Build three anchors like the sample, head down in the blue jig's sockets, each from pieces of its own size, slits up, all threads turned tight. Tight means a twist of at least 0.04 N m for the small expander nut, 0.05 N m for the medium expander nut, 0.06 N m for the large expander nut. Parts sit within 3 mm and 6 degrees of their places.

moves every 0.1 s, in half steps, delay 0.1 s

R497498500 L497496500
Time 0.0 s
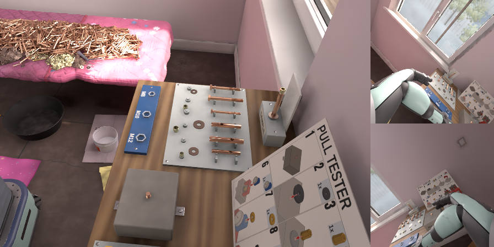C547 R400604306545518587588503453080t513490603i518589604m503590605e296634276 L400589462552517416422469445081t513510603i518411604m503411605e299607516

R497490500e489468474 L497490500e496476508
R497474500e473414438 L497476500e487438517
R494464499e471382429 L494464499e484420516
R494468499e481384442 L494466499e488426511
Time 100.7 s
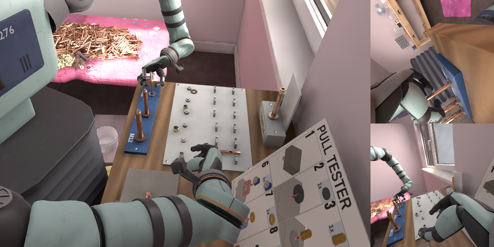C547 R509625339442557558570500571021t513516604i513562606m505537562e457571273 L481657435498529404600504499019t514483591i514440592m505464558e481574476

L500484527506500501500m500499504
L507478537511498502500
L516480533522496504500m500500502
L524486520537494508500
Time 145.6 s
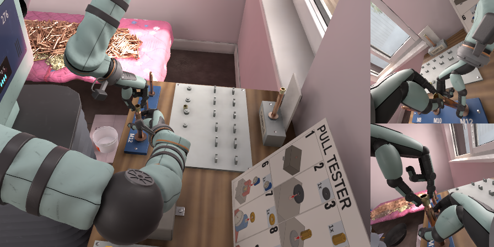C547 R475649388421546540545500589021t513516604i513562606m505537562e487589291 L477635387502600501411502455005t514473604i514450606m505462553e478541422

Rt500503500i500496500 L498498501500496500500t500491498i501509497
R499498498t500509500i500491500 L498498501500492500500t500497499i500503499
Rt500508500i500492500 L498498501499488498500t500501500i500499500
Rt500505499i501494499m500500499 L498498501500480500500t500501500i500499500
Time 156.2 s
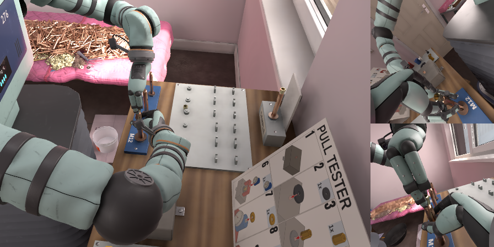C547 R475649388421546540545500589003t513528605i513551605m505537562e487589291 L477635386500600499500501600013t513479605i513443605m506464562e449612472

hold
hold
L496500498
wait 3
L499496498502502499500t500495500i500503500
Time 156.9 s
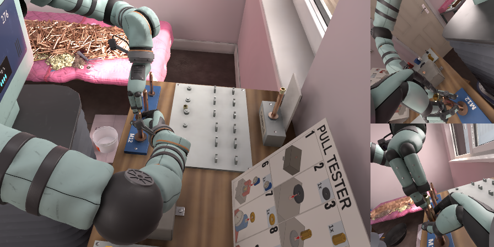C547 R475649387421546540545500589003t513528605i513551605m505537562e487589291 L477635386500600499500501600013t513479605i513443605m506464562e449612472

L499496498502506499500
L497498500500508500500t500495500i500504500
L497498500500508500500t500495500i500504500
L497498500500512500500t500495500i500504500
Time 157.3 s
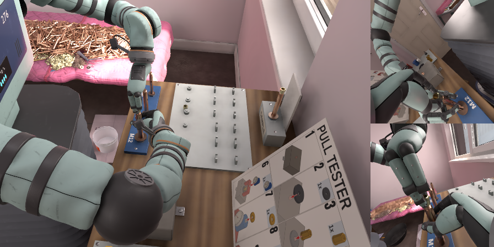C547 R475649387421546540545500589003t513528605i513551605m505537562e487589291 L477635386500600500505500600006t513473605i513446605m506464562e450611472

L499496498500520500500t500500499i500502500
L499496498500538500500t500496498i500504499
L497498500500558500500t500491497i501508497m500500498
L497498500501582502500t501487496i502511496m500500497
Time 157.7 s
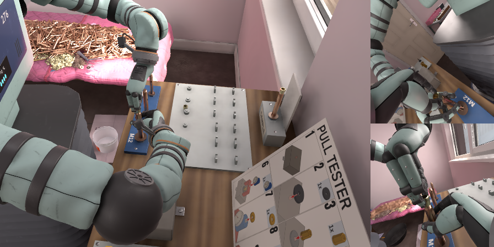C547 R475649388421546540545500589003t513528605i513551605m505537562e487589291 L477635386501600500533500594004t513472604i513448605m506464561e455607470

L497498500501600502500t500488496
L497496500500606500500m500500497
L497496500499608498500
L497496500499608498500m500500497
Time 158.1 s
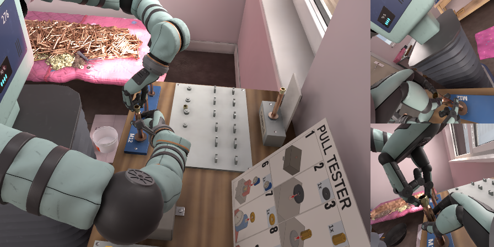C547 R475649387421546540545500589003t513528605i513551605m505537562e487589291 L476635386500600500590500543003t513471604i513448605m506464558e470593460

L497496500500610500500e554428422
L499496498500610500500
L499496498499608498500m500500498
L498496501499608498500
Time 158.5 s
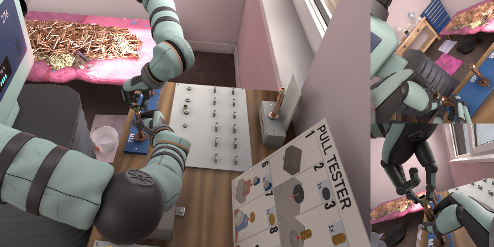C547 R475649387421546540545500589003t513528605i513551605m505537562e486589291 L476635386500600499593500463003t513471604i513448605m506464556e480576443

L498496501499610498500
L498496501502610499500m500499498
L497496500502608499500
L497496500500608500500e497444455
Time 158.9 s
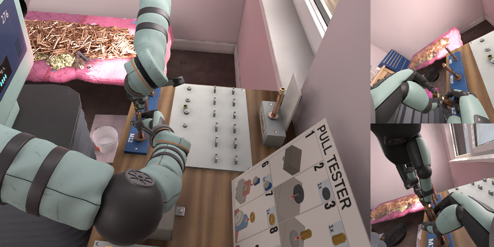C547 R475649387421546540545500589003t513528605i513551605m505537562e486589291 L477635387500600500535500406004t513471604i513448605m506463553e482560428

L498496501498608501500
L498496501500608500500
L498496501500608500500
L497496500500608500500
